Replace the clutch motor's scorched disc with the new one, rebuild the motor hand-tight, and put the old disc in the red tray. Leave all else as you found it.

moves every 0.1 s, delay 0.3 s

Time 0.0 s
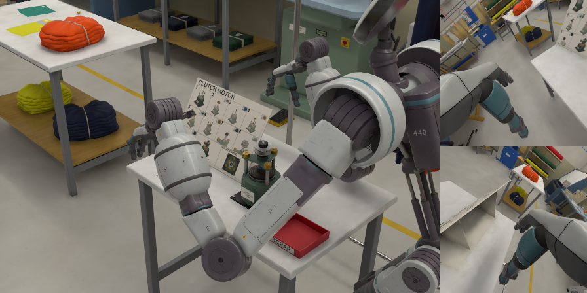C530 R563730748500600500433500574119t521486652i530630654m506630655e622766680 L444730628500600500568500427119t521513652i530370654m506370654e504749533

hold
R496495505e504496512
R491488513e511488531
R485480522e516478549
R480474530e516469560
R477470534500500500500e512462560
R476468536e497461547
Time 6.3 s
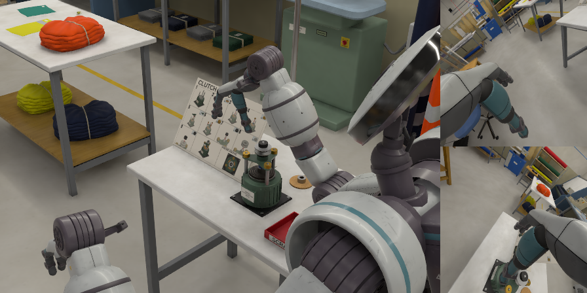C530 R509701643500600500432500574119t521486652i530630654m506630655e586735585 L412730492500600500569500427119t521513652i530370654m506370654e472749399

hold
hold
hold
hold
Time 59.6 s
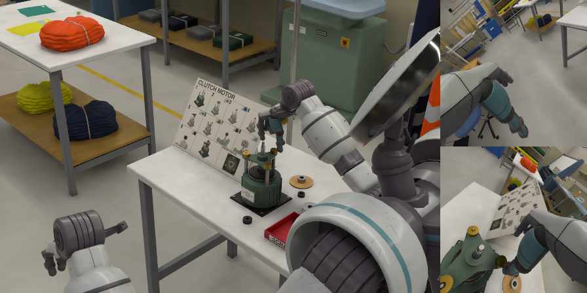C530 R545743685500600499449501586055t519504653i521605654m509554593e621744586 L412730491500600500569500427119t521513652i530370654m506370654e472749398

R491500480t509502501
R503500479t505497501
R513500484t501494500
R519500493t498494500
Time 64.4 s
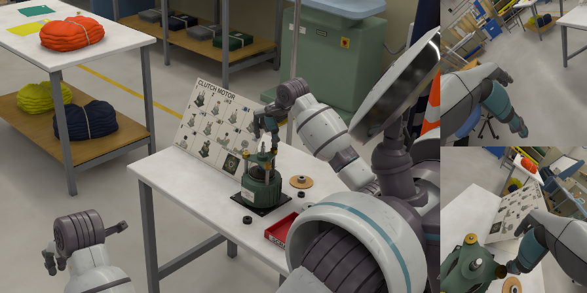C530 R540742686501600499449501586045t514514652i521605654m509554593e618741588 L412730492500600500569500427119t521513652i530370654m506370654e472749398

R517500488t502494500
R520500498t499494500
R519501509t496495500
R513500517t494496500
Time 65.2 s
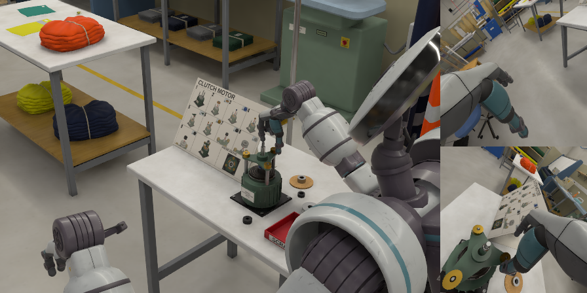C530 R546742681500600500449500586057t526502653i521605654m509554593e623745585 L412730491500600500569500427119t521513652i530370654m506370654e472749398

R480499493t504510500
R485500483t508506501
R495501478t511500501
R506501480t507495501
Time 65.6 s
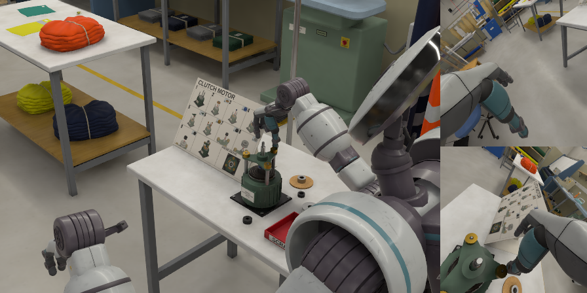C530 R540742686501600500449501586047t512512652i521605654m509554593e618742588 L412730492500600500569499427119t521513652i530370654m506370654e472749398

R516501488t503493501
R521500495t500493500
R524501490t498495500
R522500481t496497500e517513488
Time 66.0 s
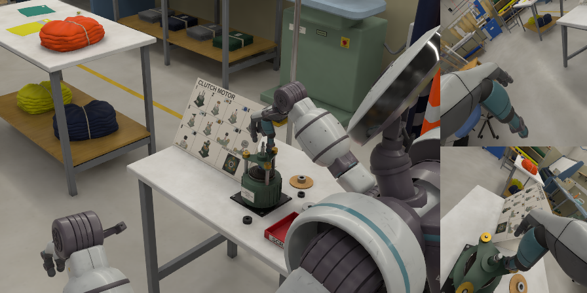C530 R539742678500600500449500586042t525516653i521605654m509554593e618745585 L411730491500600500569499427119t521513652i530370654m506370654e472749397

R513501483t497499500
Rt497500500
Rt498501500
hold
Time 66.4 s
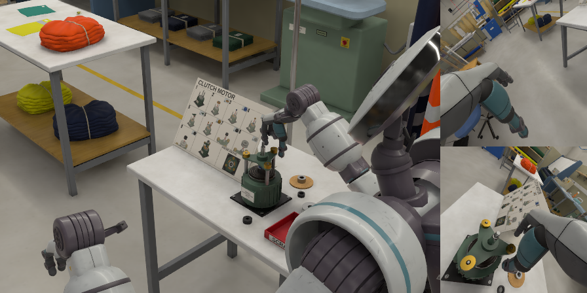C530 R548743673500600500449500586049t524510653i521605654m509554593e626749581 L412730492500600500569500427119t521513652i530370654m506370654e472749398

hold
hold
R501499499500506500500t500502499i500496494
R500499499500512500500t500505495i501494492
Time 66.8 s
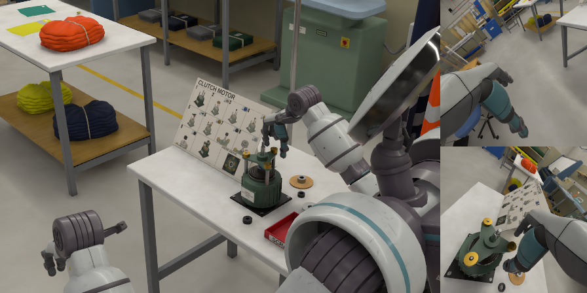C530 R548743672500600500449500586049t521510653i521605654m509554593e627750580 L412730492500600500569500427119t521513652i530370654m506370654e472749398

R499500499500516500500t500505493i501495492
R500501500500518500500t500504493i501496492
R501502500500518500500i501496492
R500503500501517499500t502504492i502496492
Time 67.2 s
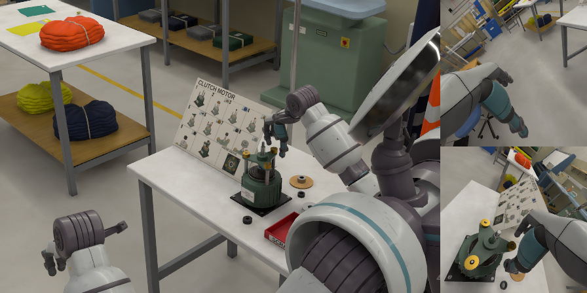C530 R549742672500600500459500591042t522514651i522599648m509554593e625750580 L412730492500600500569500427119t521513652i530370654m506370654e472749398

R500504499501517499500t502505490i501496494
R500504499500516499500t502505491i501496496
R499505499500510500500t501504494i501496499
R499505500t501504497i501496500
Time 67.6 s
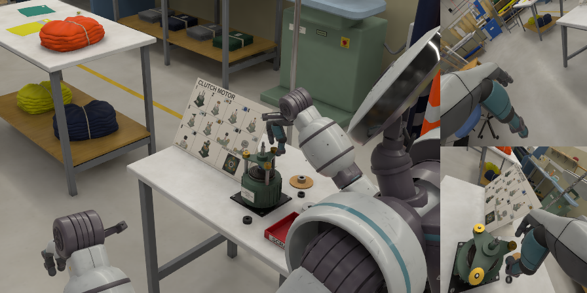C530 R549743672500600500484500599034t523519642i524593638m509554593e620752578 L412730492500600500569500427119t521513652i530370654m506370654e472749398

R501506500t500504498i500495500
R501504501i500495500
R500504501t500502500i501495500
R500504500t500504500i501495500
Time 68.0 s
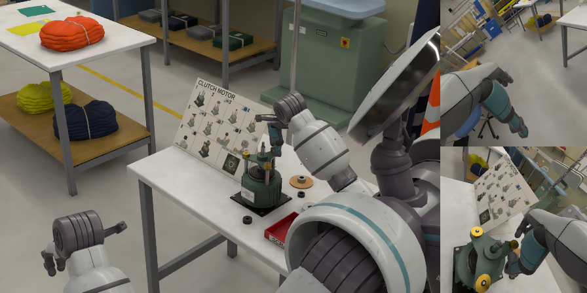C530 R548745671500600500496500600026t524525634i525588635m509554593e617753576 L412730492500600500569500427119t521513652i530370654m506370654e472749398

R500504499t500505500i501495500
Rt500505500i500495500
R500500500t500504500i500495500
Rt500504500i500500499
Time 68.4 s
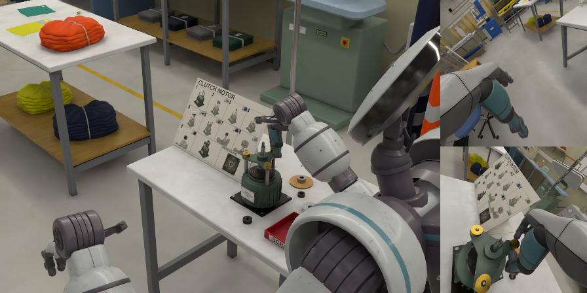C530 R549747671500600500496500600018t524529633i526582635m509554593e617754575 L412730492500600500569500427119t521513652i530370654m506370654e472749398

Rt500504500i500501500
Rt500504500
Rt500504500
hold
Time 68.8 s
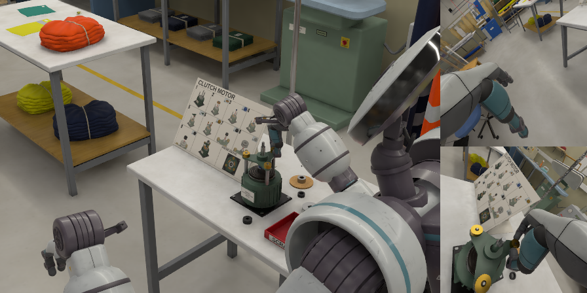C530 R549747672500600500496500600012t524534634i526579635m509554593e618754575 L412730492500600500569500427119t521513652i530370654m506370654e472749398

Rt500502498i501495498m500500499
R500500500500497500500t501506496i502490495m500500496
R500500501500481500500t501510495i502487494
R500500501499463500500m500500496
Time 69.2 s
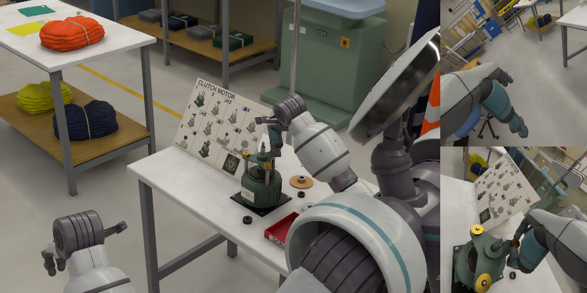C530 R549747671500600500496500600009t524538634i526580636m509554593e618754575 L412730491500600500569500427119t521513652i530370654m506370654e472749398

R500500501499453500500t501510496m500500496
R500500501500451501500i502488495m500500496
R499500501500451501500m500500496
R498500501499452501500m500500496
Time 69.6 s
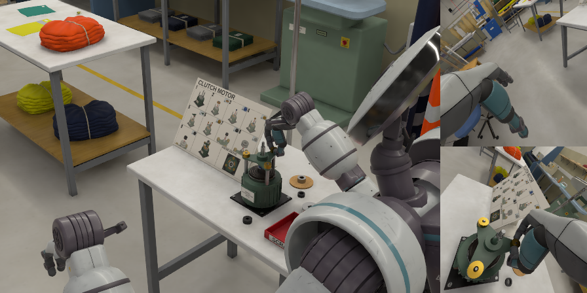C530 R549747672501600500462501592007t524539632i526578635m509554588e623753577 L412730492500600500569500427119t521513652i530370654m506370654e472749398

R498500501498452501500
R499499500498455502500m500500496e497476522
R499498500499471502500
R499497500
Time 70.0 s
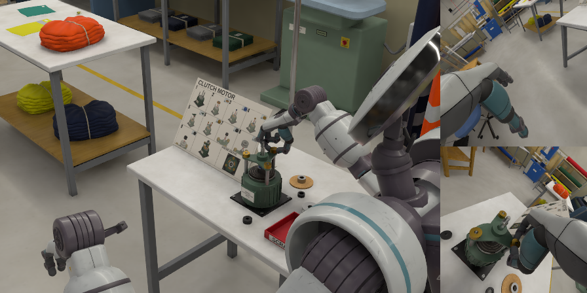C530 R548747672502600501411501546007t524539632i526578635m509554583e634745585 L412730492500600500569500427119t521513652i530370654m506370654e472749398

R500496500500498500500m500501498
hold
R500500500
hold
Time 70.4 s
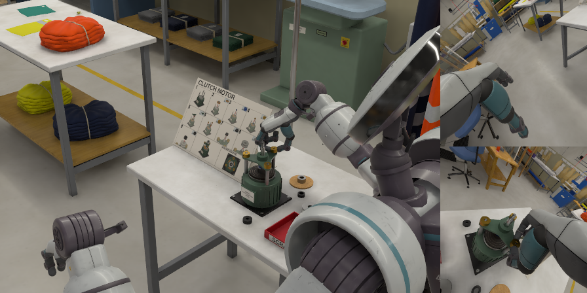C530 R547747672500600500401500513007t525538632i526577635m509554580e633739591 L412730492500600500569499427119t521513652i530370654m506370654e472749398

hold
hold
R500496500
R500493500
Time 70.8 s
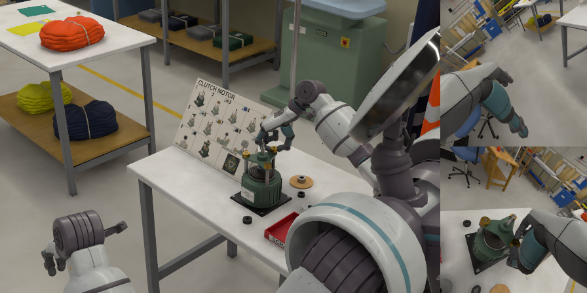C530 R548747672500600500401500513007t525538632i526577635m509555578e633738591 L412730492500600500569500427119t521513652i530370654m506370654e472749398

R500490500
R500490500
R500492500
hold
hold
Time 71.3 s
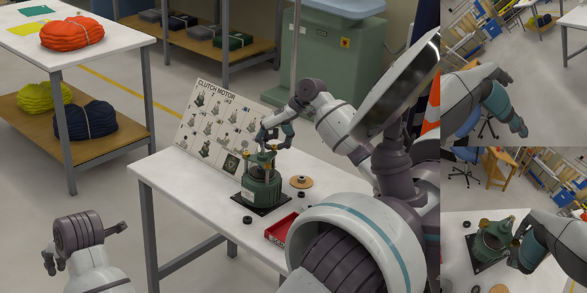C530 R548744672500600500401500513007t525538632i526577635m509555578e633738592 L412730492500600500569500427119t521513652i530370654m506370654e472749398

hold
R500488500
R501476500
R507466499500502500500
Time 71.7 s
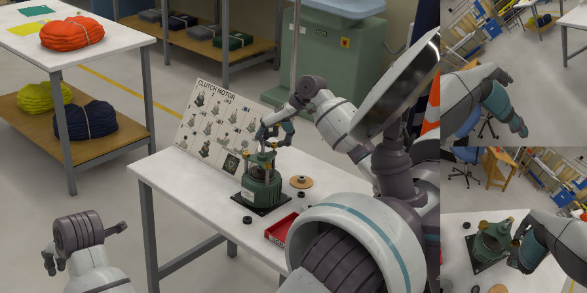C530 R548742672500600500401500513007t525538632i526577635m509555578e632737592 L412730492500600500569500427119t521513652i530370654m506370654e472749398

R517466496499504500500
R536476494500507500500
R552492491500510500500e537511487
R560503489499512500500
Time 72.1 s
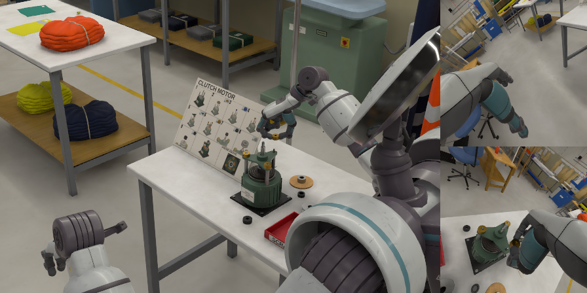C530 R549732672500600500401500515007t525538632i526577635m509555578e632734594 L411730492500600500569499427119t521513652i530370654m506370654e472749398

R559507488499513500500
R554519489499514499500
R547532491499515499500e535526466
R535546494500515500500e524530462
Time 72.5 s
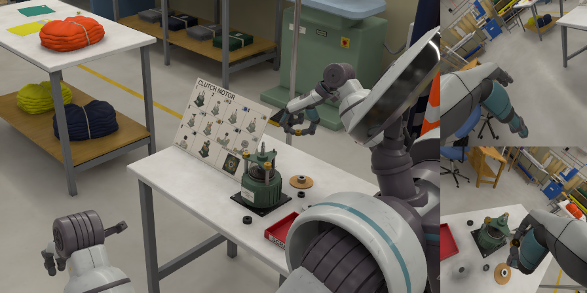C530 R571728668500600500404500529007t525538632i526577635m509555578e646737590 L412730492500600500569500427119t521513652i530370654m506370654e472749398

R523555496500515500500e516530461
R512560497500514499500e508528463
R505562498500513499500e502526465
R501563499500512499500e497525467
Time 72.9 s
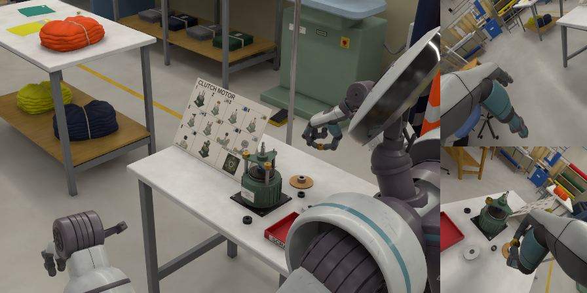C530 R588743665499600500413499549007t525538632i526577635m509555578e661747577 L412730491500600500569500427119t521513652i530370654m506370654e472749398

R499562500500512499500e494523469
R499558500500511500500e492520471
R499551500501510500500e492517474
R499537500501507500500
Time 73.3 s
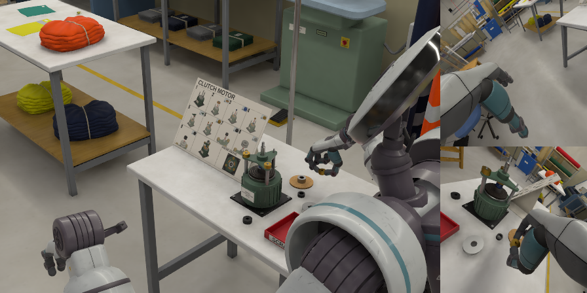C530 R591768664500600499424500564007t525538632i526577635m509555578e662758562 L412730492500600500569500427119t521513652i530370654m506370654e472749398

R498526499
R499516500
R500513499
R500507500
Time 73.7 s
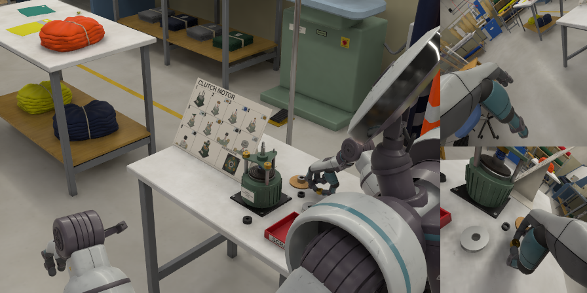C530 R591787664500600499432500573007t525538632i526577635m509555578e659765552 L412730492500600500569500427119t521513652i530370654m506370654e472749398

hold
hold
hold
R500500500t500505499i501494498
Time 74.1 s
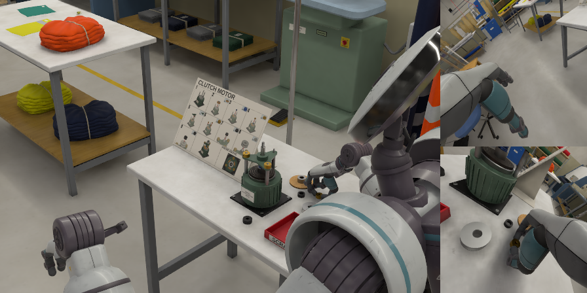C530 R591791664500600500432500573007t525538632i526577635m509555578e659766550 L412730491500600500569500427119t521513652i530370654m506370654e472749398

R500499500t500501500i500499500
Rt500499500i500501500
hold
Rt500499499i500501499
R500498500i500501500
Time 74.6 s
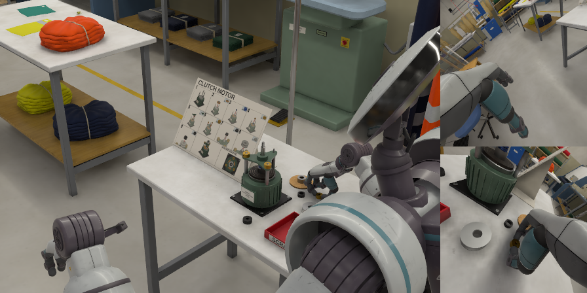C530 R591791664500600500432500573009t525537633i526578635m509555578e659766550 L412730492500600500569500427119t521513652i530370654m506370654e472749398

R500487500500498500500t500495500i499505499m500500501
R500473500500496500500t500491501i499509500m500499507
R500456500500490500500t500489501i499511500m500498509
R500445500500484500500t498489506i498511504m500498509e509479530
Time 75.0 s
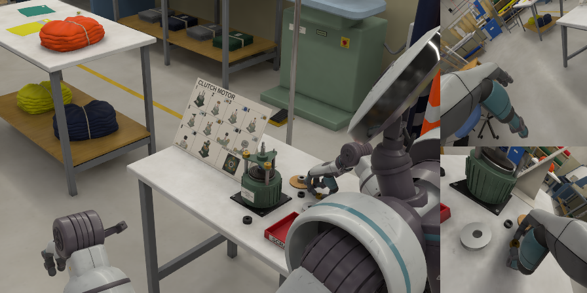C530 R591790664500600500432500573011t525536632i526580635m509555578e659766550 L412730492500600500569500427119t521513652i530370654m506370654e472749398

R500436501500480500500t498490511i498508508m500500507e508474537
R498434500499478500500t496490515i497510514m500501505e506470540
R493433498499476500500t498492514i498507515e501467543
R487434496499474500500t501493509m500501502e494465544
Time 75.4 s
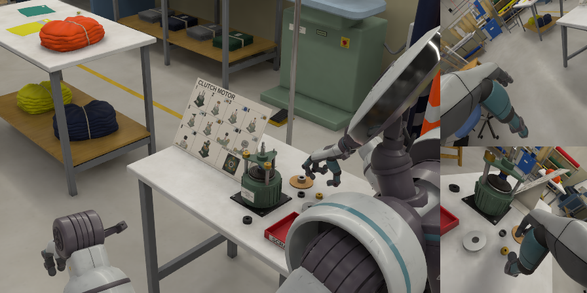C530 R591771664500600501420500561030t524523636i524593637m509553588e663760558 L412730491500600500569500427119t521513652i530370654m506370654e472749398

R477440493499472500500t501497504i500504504e485465544
R466445490499471500500t502499501i500503501m500500501e485460544
R453459486498471500500t500499501e483461541
R444474483499472500500e482463536
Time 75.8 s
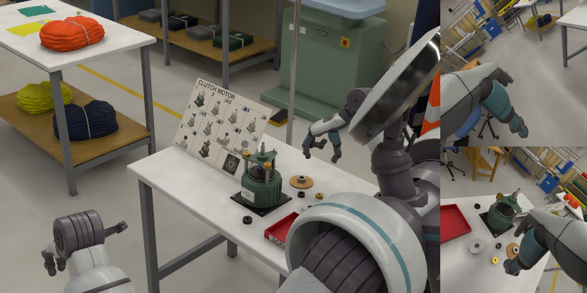C530 R587744663501600501404500529046t522512652i522602654m509554592e663748575 L412730492500600500569500427119t521513652i530370654m506370654e472749398

R438489481499475501500t499499500e470476527
R436495480499477501500
R434502479499478501500e456488517
R440507481499480501500e461488514
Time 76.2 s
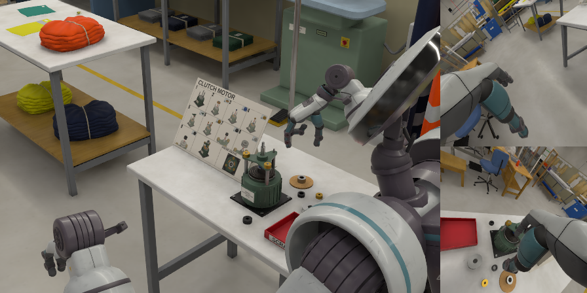C530 R566728657501600501401502489049t522510654i522605654m509554593e657732591 L412730491500600499569499427119t521513652i530370654m506370654e472749398

R463521489499488501500e478499504
R485534495500495501500
R499534500
R501525500
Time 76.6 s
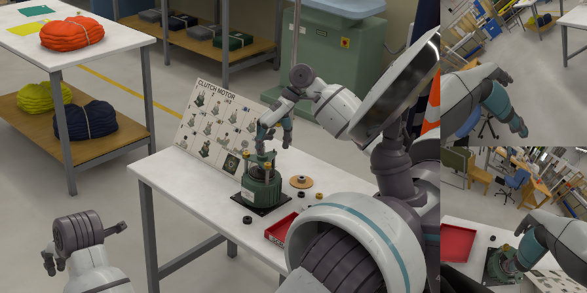C530 R541730649501600500408501460049t522511653i521605654m509554593e640726599 L411730491500600499569499427119t521513652i530370654m506370654e472749398

R500513500
hold
R500500500
hold
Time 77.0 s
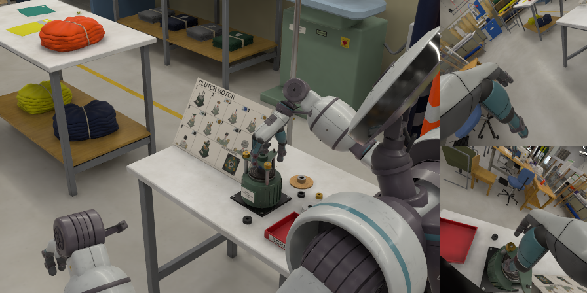C530 R540743648500600500409500458049t522510653i521605654m509554593e639730597 L412730492500600500569500427119t521513652i530370654m506370654e472749398

hold
hold
Re504495502
Re513486507
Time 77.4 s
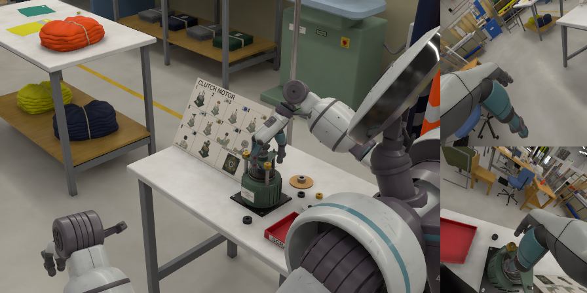C530 R539743648500600501409500459049t522510653i521605654m509554593e639730596 L412730491500600500569500427119t521513652i530370654m506370654e472749398

Re519478511
R501501500e521476512
Re520475511
Re518475511
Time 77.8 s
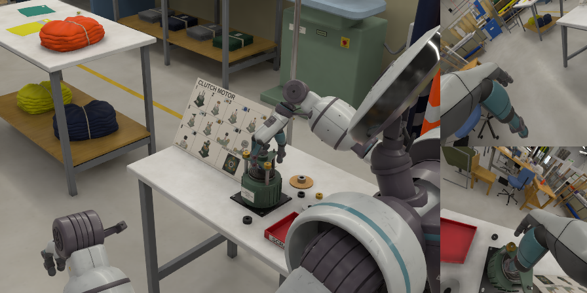C530 R539743648500600501409501458049t522510653i521605654m509554593e641728598 L411730492500600500569500427119t521513652i530370654m506370654e472749398

R500500500e517474510
Re512481507
hold
hold
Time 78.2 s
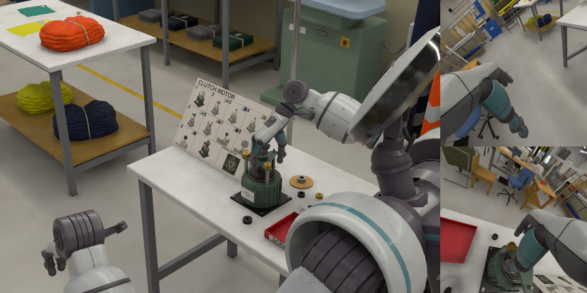C530 R539743648501600501409501458049t522510653i521605654m509554593e649717602 L412730492500600500569500427119t521513652i530370654m506370654e472749398

hold
hold
hold
R490500494
R479500489
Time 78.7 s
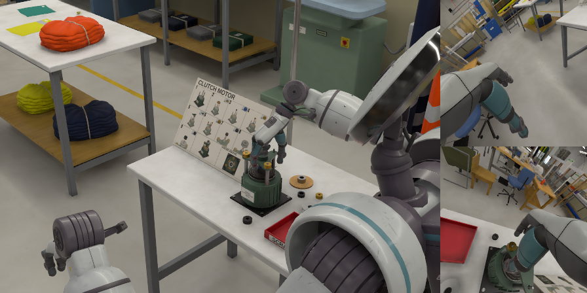C530 R539743648500600501409500458049t522510653i521605654m509554593e652713604 L412730492500600500569500427119t521513652i530370654m506370654e472749398

R474500494
R475499502
R478500502
R479500494t498506500
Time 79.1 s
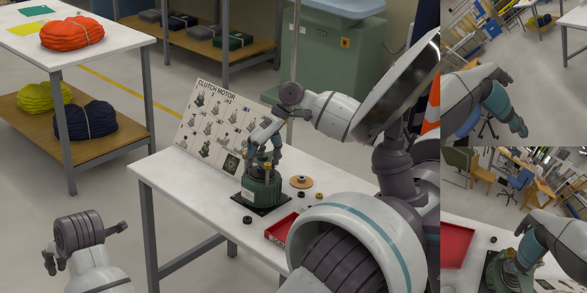C530 R534743646500600501409500458049t522510653i521605654m509554593e650714604 L412730492500600500569500427119t521513652i530370654m506370654e472749398

R485500485t500509500
R493500479t503510500
R506500479t506509501
R516500484t507504501
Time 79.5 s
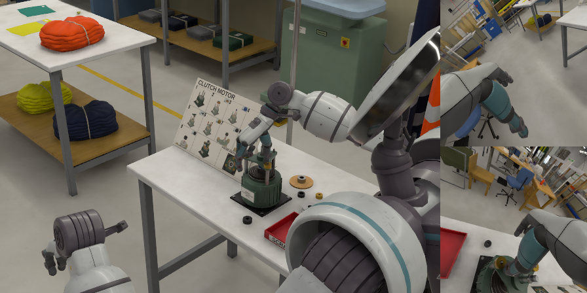C530 R525743646500600500409500458054t517505653i521605654m509554593e641714605 L412730492500600499569499427119t521513652i530370654m506370654e472749398

R521500496t505501501e523496498
R521501506t503497500
R514501515499500500500t501495500
R506501520t498492500
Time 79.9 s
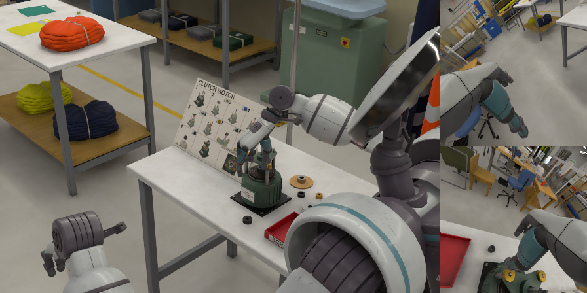C530 R528742638500600501409500458042t522517653i521605654m509554593e645716604 L411730491500600500569500427119t521513652i530370654m506370654e472749397

R494500521t495492500
R486500517t491494500
R480501506t490500499
R479501495t492505499
